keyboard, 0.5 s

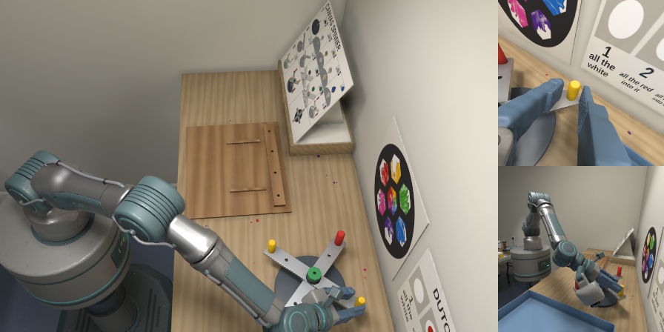R 271 1128 402, 77 54 34, 40 1 -92, 30. Base. Camera 1260, 0 80 60, 100 0 0

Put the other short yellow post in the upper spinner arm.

> a75 r93 s31
